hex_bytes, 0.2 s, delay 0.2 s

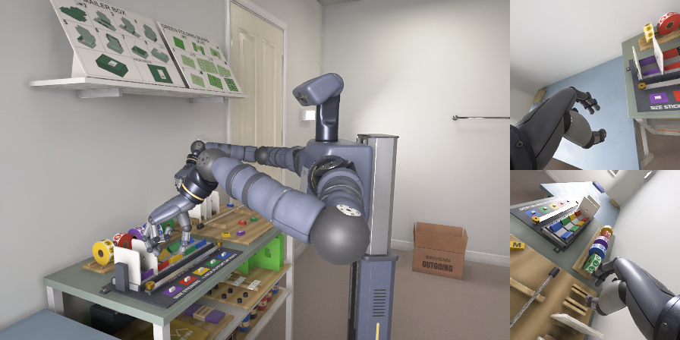R -294 343 1456, -2 100 -1, -43 -1 -90, 24, tips 15 27 124, 24 66 125, 6 66 125, -10 40 66, -22 40 59. L -195 299 735, 0 100 0, 100 0 2, 38, tips 15 -20 124, 24 -73 125, 6 -73 125, -10 -40 66, -22 -39 59. Base. Camera 492, 0 16 99, 100 0 0

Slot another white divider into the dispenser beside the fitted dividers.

7BE75380A800800800BF4800800800800800800800800800800800800800800800800800800800800800996800800800800800800800800800800800800800800800800800800
